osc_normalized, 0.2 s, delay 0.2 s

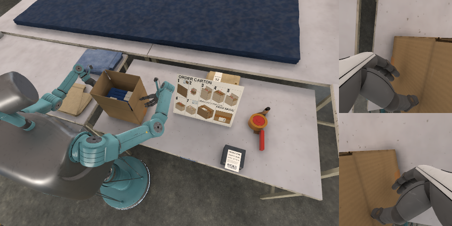R 482 -182 922, -54 82 -21, 29 -6 -96, 59, tips 32 9 123, 22 82 125, 4 82 125. L 481 157 922, -53 -82 -22, -29 -6 95, 56, tips 30 -10 124, 22 -81 126, 4 -82 125. Base. Camera -10 -636 1850, 43 25 -87, 32 -94 -11

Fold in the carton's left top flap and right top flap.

[0.000, 0.000, 0.000, 0.000, 0.000, 0.000, -0.17, -0.014, 0.000, 0.000, 0.000, 0.000, 0.000, 0.000, 0.000, 0.000, 0.001, 0.006, 0.003, 0.000, 0.000, 0.000, -0.16, -0.016, -0.003, -0.004, 0.000, 0.000, 0.000, 0.000, 0.000, 0.000, 0.000, 0.000, 0.000]
